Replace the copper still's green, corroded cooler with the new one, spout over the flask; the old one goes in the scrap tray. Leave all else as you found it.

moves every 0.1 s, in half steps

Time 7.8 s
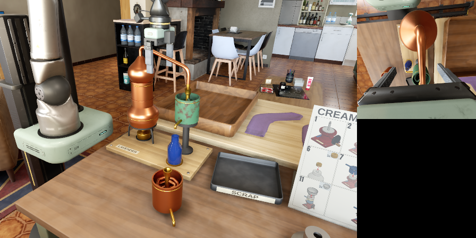C525 R488549453500600500549500587110e399478462

hold
R500492500
R500480500
R500462500
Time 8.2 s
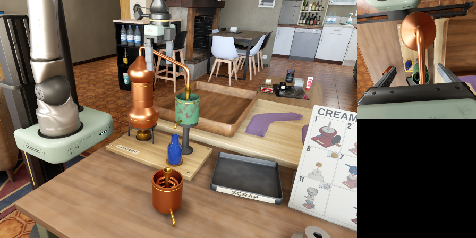C525 R488546453500600500549500587110e398478463

R500446500
R500436500
R500434500
R500446500
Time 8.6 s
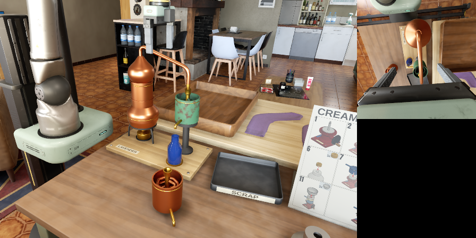C525 R488533453500600500549500587110e398478463

R500464500
R500480500
R500492500
hold
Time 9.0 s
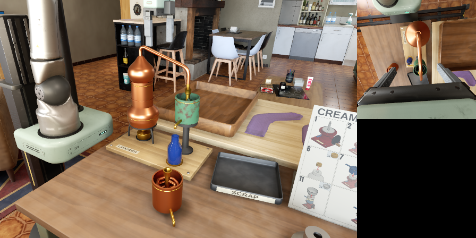C525 R488528453500600500549500587110e398478463

hold
B500499500
B500494500
B500484500
B500473500
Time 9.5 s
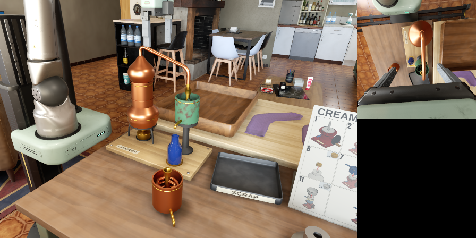C525 R486528449500600500549500587110e397478460

B500463500
B500454500
B500446500
B500441500
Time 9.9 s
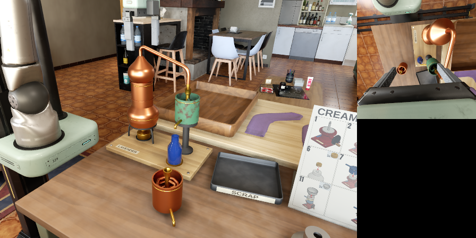C525 R477528433500600500549500587110e387478443

B500437500
B500435500
B500434501
B500436501
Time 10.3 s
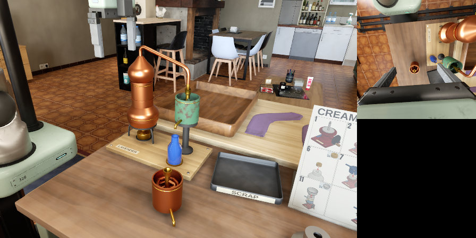C525 R461528405500600500549500587110e373478418

B500439500
B500444500
B500450500
B500457500
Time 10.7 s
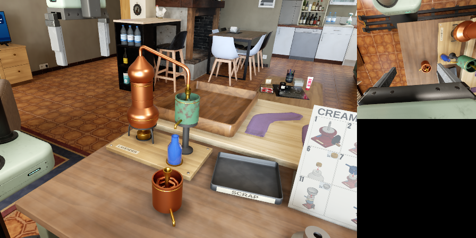C525 R451528386500600500549500587110e361478396

B500466500
B500477500
B500488500
hold
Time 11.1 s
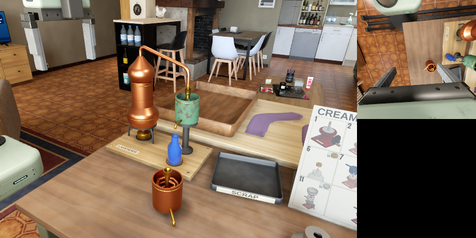C525 R445528376500600500549500587110e356478386

hold
hold
hold
hold
R502504516501502501500
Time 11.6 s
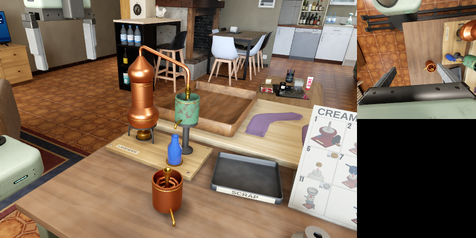C525 R445528377500600500549500587110e356478387

R505510532503506503500
R509514549506516508500
R509516561509528514500
R511518568513538518500
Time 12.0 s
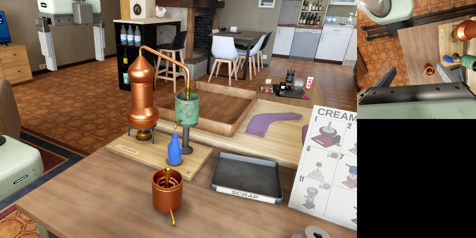C525 R447531387494600505559500581110e360478385

R511518573519546521500
R512518575523550519500
R512518575525552518500
R512518575526550516500
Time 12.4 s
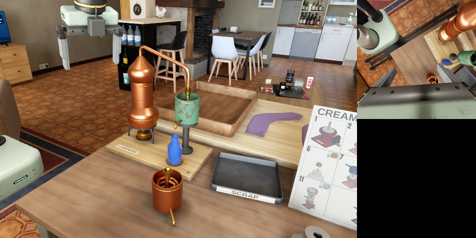C525 R449535403485596524584500554110e368480383

R515518575529550513500
R516516576531550510500
R518514577531550508500
R521514574530552503500
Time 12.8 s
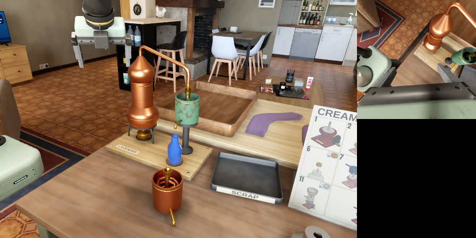C525 R452538418489588546597500523110e368480383

R522516573530552501500
R523514571531550496500
R523514571531550493500
R523512569531552491500
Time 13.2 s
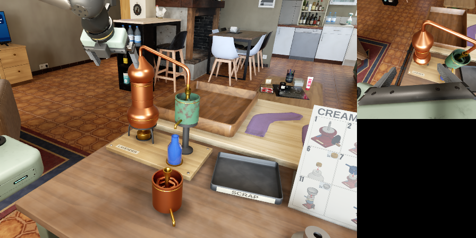C525 R457542436513573567598500480110e362478386

R523512566529550489500
R522514559521540489500
R520514552514530491500
R514510541510518493500
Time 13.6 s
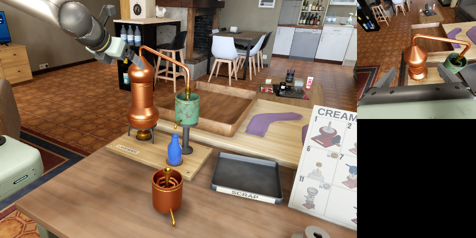C525 R462544450539559571587501452110e357478389

R507508528504510496500
R503506517
R503504511
hold
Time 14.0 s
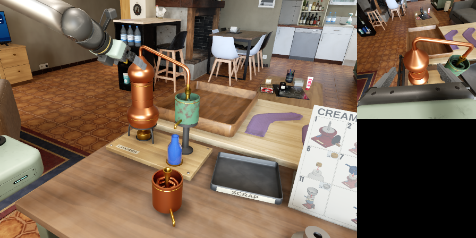C525 R463546455543557570585500448110e358478389

R501500501
hold
hold
hold
R506508511
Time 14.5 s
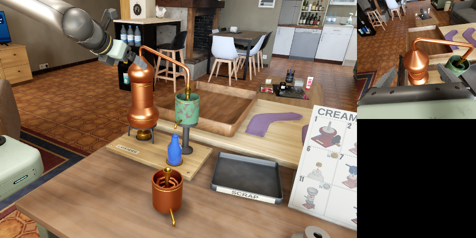C525 R463546455543557570585500448110e358478389

R512520522
R522532535
R527540544
R528540549
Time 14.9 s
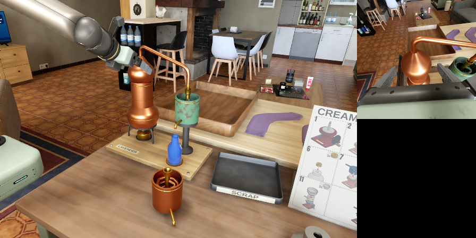C525 R468552462543557570585500448110e368480388

R527536544
R522528535
R515520522
R506508511501500499500
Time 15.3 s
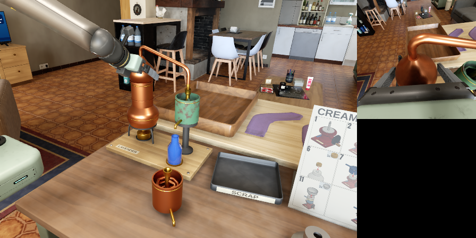C525 R472559470543557570585500448110e379483387

hold
hold
R500500500500500500460
R500500500500500500460
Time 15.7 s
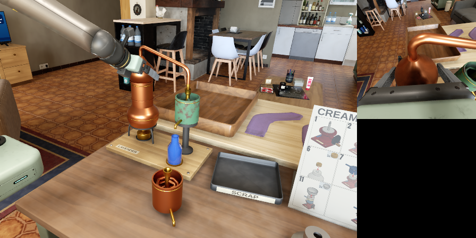C525 R473559470543557570585500448107e380483387

R500500500500500500460
R500500500500500500490
R500498500500500500490
R500492500500500500490
R500484500
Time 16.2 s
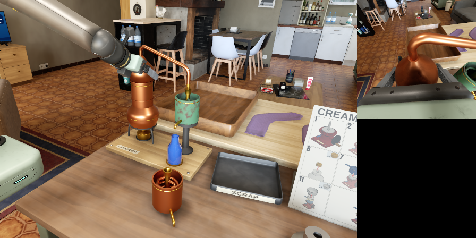C525 R473558470543557570585501448099e379483387

R500474500
R500470500
R499478499
R500490500
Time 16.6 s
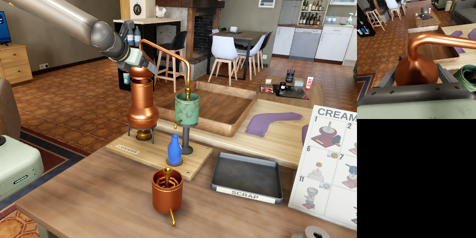C525 R472554470543557570585500448099e376482388

hold
hold
R499498499499492499500
R497498500499484499500
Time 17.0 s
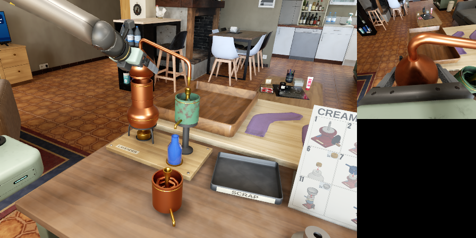C525 R472553471541557571587500450099e377482388

R497498500500476500500
R496498502501470499500
R496498502501468499500
R496498502500468500500
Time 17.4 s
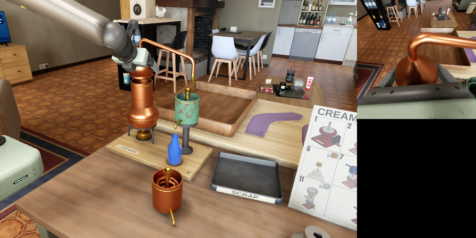C525 R471553471523557579596500473099e383484386

R496502499500470500500
R496504499500470500500
R494506500500476500500
R497508500500484500500
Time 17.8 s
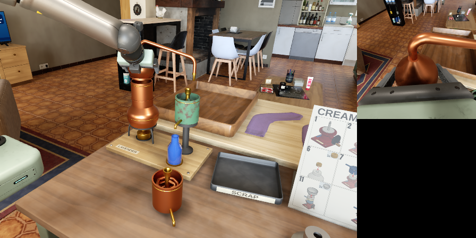C525 R471554471507557582600500491099e391488384

R497504500501492499500
hold
hold
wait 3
R501498501
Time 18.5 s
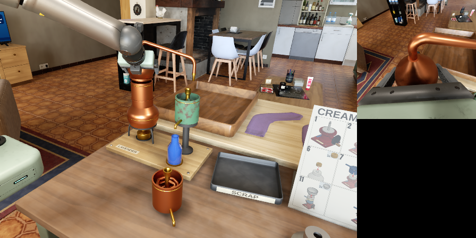C525 R470555471504557582600500494099e393489384

hold
hold
hold
R499506499
R499512499
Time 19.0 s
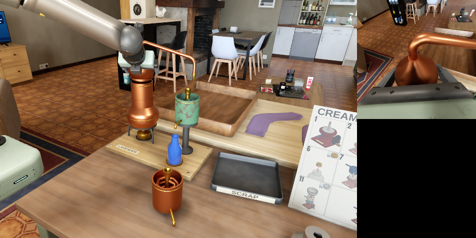C525 R470556471504557582600500494099e393489384

R500512500
R500510500
R499508499
R499506499
